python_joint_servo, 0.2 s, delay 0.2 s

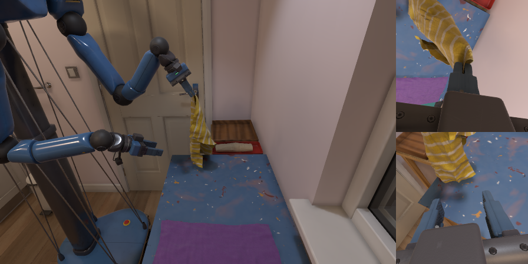R joints -13 -22 117 30 -40 -35, 451 -58 1022, 71 49 -50, 57 -82 0, 59. L joints -19 27 112 -12 -110 115, 603 79 1216, 51 2 -86, 84 21 50, 2. Torso joints 833. Base. Camera 687 -785 1504, -7 87 -48, 100 5 -5
right.servo_j([-0.222, -0.385, 2.034, 0.523, -0.707, -0.609])
right.gripper.move(0.059)
left.servo_j([-0.333, 0.475, 1.960, -0.202, -1.926, 2.000])
left.gripper.move(0.002)
torso.move(0.833)
base.move(0.000, 0.000, 0.000)

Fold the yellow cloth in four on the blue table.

left.servo_j([-0.324, 0.469, 1.972, -0.188, -1.927, 2.273])
left.gripper.move(0.003)
